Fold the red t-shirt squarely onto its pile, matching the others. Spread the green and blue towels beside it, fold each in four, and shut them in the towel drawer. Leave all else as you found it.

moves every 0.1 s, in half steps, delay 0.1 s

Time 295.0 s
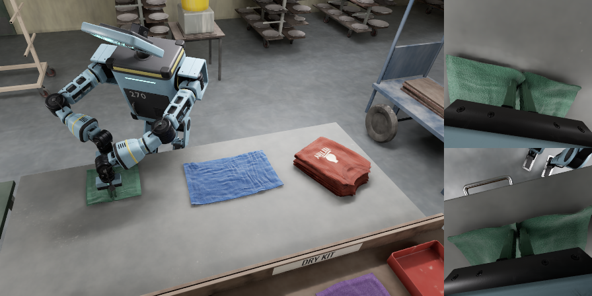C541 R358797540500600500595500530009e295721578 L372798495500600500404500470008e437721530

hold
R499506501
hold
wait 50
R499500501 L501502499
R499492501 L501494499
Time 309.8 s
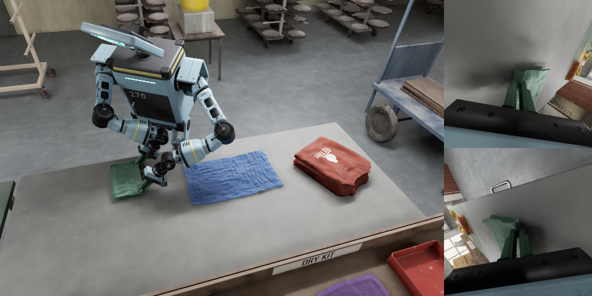C541 R389794550432570478567571521008e357723560 L404795504432570478433429478007e510729539

R506504500e501518507 L504506502
R503504503
R500502500499500501500
hold
hold
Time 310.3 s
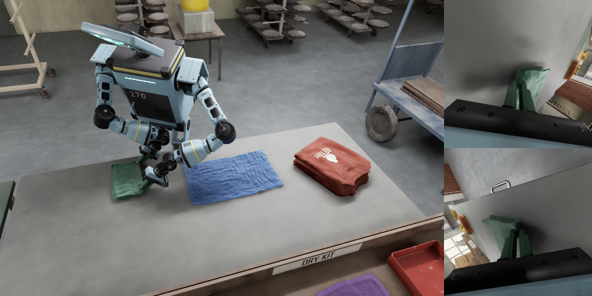C541 R390795550432569478566572521008e358725561 L404796505431569478434428479007e510729540

R500500500501500499497 L500502500500500500497
R500500500501500499510 L500500500501500499510
R501500501501500499503 L503500500500500497504
R501498501500500497504 L503498500500500497512
R504494502500500497500 L503494500502500496500
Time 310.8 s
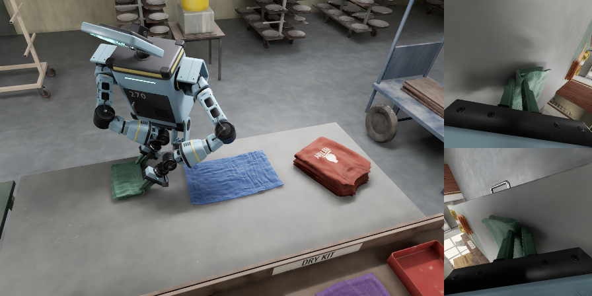C541 R390795550433571478567571522021e357725561 L405796505433571478433429478021e510729540

R507490502502500496506 L507490502503500494509
R518482505505500487500 L518482505505500487500
R528472507508500479508 L528474507508500479508
R522464506509500472500e468468486 L520462506508500473500
R513456505511500471508e457452480 L513456505508500471508
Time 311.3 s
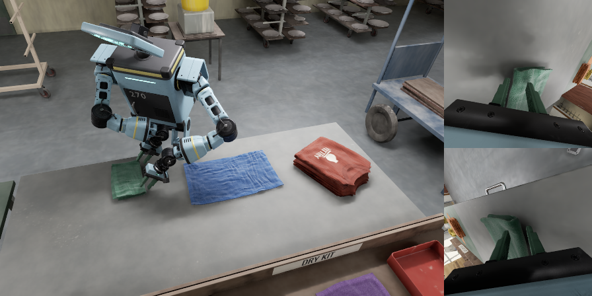C541 R395787552446583482579556525041e353721559 L410788506446582482422443475041e511722537

R506448500511500471500e451446483 L506450503511500471500e476456468
R503446500509500472503e449442487 L501448501511500471503
R499444499508500473500e448448491 L499442499508500473500
R497448497508500476500e445466497 L497446497508500476500
R493448496509502478500 L493446496509500478500
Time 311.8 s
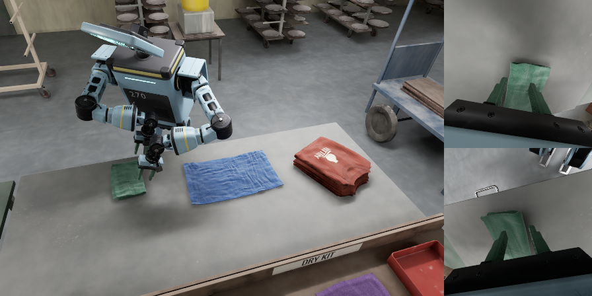C541 R396774552467594489589535529046e339707556 L410776506467594489411465471045e503711529

R490444493508502479503 L489444494506500478503
R486448491508500479500 L486448494506500478500
R483450491506500480500 L485450490508500479500
R482454490505500482500 L483454491508500482500
R485462490505500485500 L485462492505500485500
